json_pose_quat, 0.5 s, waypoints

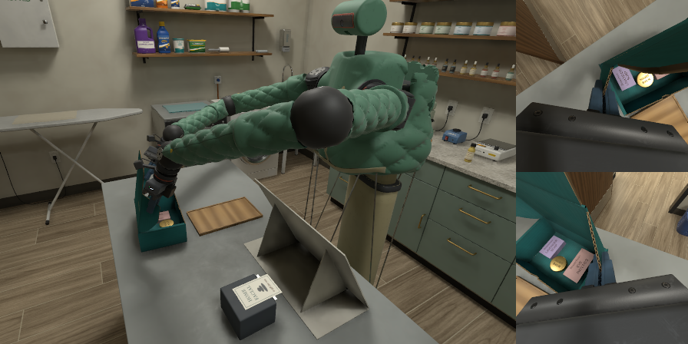R 907 -99 164, 59 49 -64, 72 -68 14, 2. L 877 181 179, 41 -9 -91, -52 -85 -14, 2. Base. Camera 782 1048 715, -26 -86 -44, -96 28 3
{"right": {"position": [0.907, -0.099, 0.164], "rotation": [0.108, -0.820, -0.385, -0.410], "gripper": 0.002}, "left": {"position": [0.877, 0.181, 0.179], "rotation": [0.013, -0.937, 0.278, -0.213], "gripper": 0.002}, "base": [0.000, 0.000, 0.000]}

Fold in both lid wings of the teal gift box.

{"right": {"position": [0.888, -0.084, 0.155], "rotation": [0.062, -0.853, -0.213, -0.473], "gripper": 0.000}, "left": {"position": [0.863, 0.166, 0.171], "rotation": [0.026, -0.959, 0.093, -0.268], "gripper": 0.000}}
